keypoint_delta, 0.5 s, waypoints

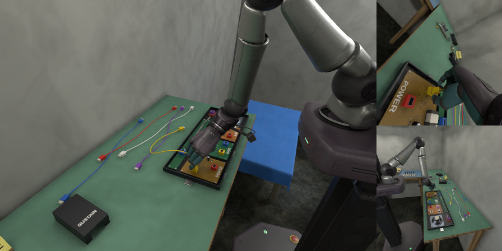R 44 509 565, -35 93 13, -56 -10 -82, 16, tips 15 25 124, 15 69 125, 6 43 74, -10 40 66, -21 40 59. Base. Camera 557, 2 53 85, 100 -4 0

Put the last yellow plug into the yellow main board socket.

R537415512498500497503500504t500500500i500499500m500500500r500500500l500499501 B500500500
